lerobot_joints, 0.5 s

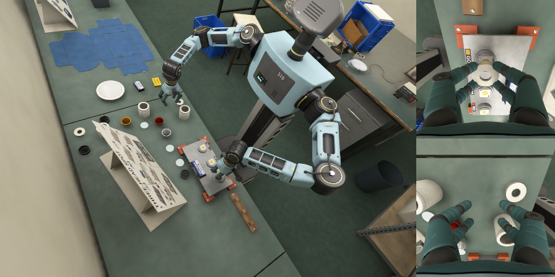R joints 40 56 -50 104 -116 92 37, 454 -284 77, 1 1 -100, -100 -1 -1, 46, tips 19 -31 131, 19 31 131, -19 31 131, -19 -31 131. L joints 85 55 -105 113 -101 72 61, 421 201 82, 1 -1 -100, 100 1 1, 23, tips 20 19 129, 19 -21 130, -19 -21 130, -19 21 130. Torso joints 731. Base. Camera 801 388 944, -41 -36 -84, -85 50 19
{"right_j1.pos": 40.0, "right_j2.pos": 56.0, "right_j3.pos": -49.7, "right_j4.pos": 103.8, "right_j5.pos": -115.7, "right_j6.pos": 91.5, "right_j7.pos": 37.4, "right_grip.pos": 41, "right_thumb_x.pos": 18.6, "right_thumb_y.pos": -31.0, "right_thumb_z.pos": 131.1, "right_index_x.pos": 18.6, "right_index_y.pos": 30.9, "right_index_z.pos": 130.9, "right_middle_x.pos": -18.6, "right_middle_y.pos": 30.8, "right_middle_z.pos": 130.9, "right_ring_x.pos": -18.6, "right_ring_y.pos": -30.7, "right_ring_z.pos": 131.1, "left_j1.pos": 85.0, "left_j2.pos": 54.5, "left_j3.pos": -105.4, "left_j4.pos": 113.3, "left_j5.pos": -100.9, "left_j6.pos": 72.4, "left_j7.pos": 61.3, "left_grip.pos": 21, "left_thumb_x.pos": 20.2, "left_thumb_y.pos": 18.7, "left_thumb_z.pos": 128.7, "left_index_x.pos": 18.6, "left_index_y.pos": -20.5, "left_index_z.pos": 129.8, "left_middle_x.pos": -18.6, "left_middle_y.pos": -21.3, "left_middle_z.pos": 130.4, "left_ring_x.pos": -18.6, "left_ring_y.pos": 20.6, "left_ring_z.pos": 130.0, "t1.pos": 730.6, "forward.pos": 0.0, "left.pos": 0.0, "turn_left.pos": 0.0}

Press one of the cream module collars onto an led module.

{"right_j1.pos": 40.0, "right_j2.pos": 55.9, "right_j3.pos": -49.7, "right_j4.pos": 103.8, "right_j5.pos": -115.7, "right_j6.pos": 91.6, "right_j7.pos": 37.4, "right_grip.pos": 41, "right_thumb_x.pos": 18.6, "right_thumb_y.pos": -32.1, "right_thumb_z.pos": 131.2, "right_index_x.pos": 18.6, "right_index_y.pos": 30.9, "right_index_z.pos": 130.9, "right_middle_x.pos": -18.6, "right_middle_y.pos": 30.9, "right_middle_z.pos": 131.0, "right_ring_x.pos": -18.6, "right_ring_y.pos": -30.8, "right_ring_z.pos": 131.1, "left_j1.pos": 84.8, "left_j2.pos": 56.3, "left_j3.pos": -105.7, "left_j4.pos": 113.3, "left_j5.pos": -101.4, "left_j6.pos": 72.3, "left_j7.pos": 59.6, "left_grip.pos": 7, "left_thumb_x.pos": 18.2, "left_thumb_y.pos": -4.3, "left_thumb_z.pos": 117.7, "left_index_x.pos": 19.6, "left_index_y.pos": 18.4, "left_index_z.pos": 105.8, "left_middle_x.pos": -17.6, "left_middle_y.pos": 19.7, "left_middle_z.pos": 104.4, "left_ring_x.pos": -17.6, "left_ring_y.pos": -19.4, "left_ring_z.pos": 105.0, "t1.pos": 730.6, "forward.pos": 0.0, "left.pos": 0.1, "turn_left.pos": 0.0}
